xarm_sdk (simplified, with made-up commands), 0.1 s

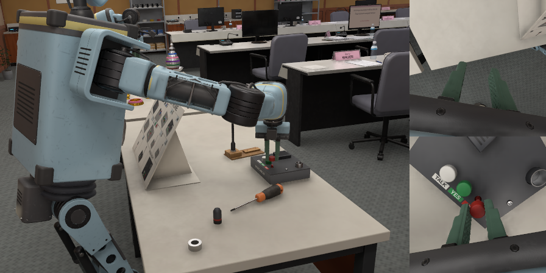R 529 -322 78, 0 0 -100, 63 -78 0, 21. L 422 402 331, 1 0 -100, -76 -65 -1, 34. Base. Camera -423 -1217 608, 56 76 -33, 79 -61 -4
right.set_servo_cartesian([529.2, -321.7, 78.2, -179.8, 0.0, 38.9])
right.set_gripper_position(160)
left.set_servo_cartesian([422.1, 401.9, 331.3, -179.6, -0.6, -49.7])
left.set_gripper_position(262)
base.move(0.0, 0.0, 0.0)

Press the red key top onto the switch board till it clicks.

right.set_servo_cartesian([528.8, -322.2, 61.3, -180.1, 0.0, 38.9])
right.set_gripper_position(10)
left.set_servo_cartesian([422.2, 401.9, 331.2, -179.6, -0.6, -49.7])
base.move(-0.2, 0.0, 0.0)
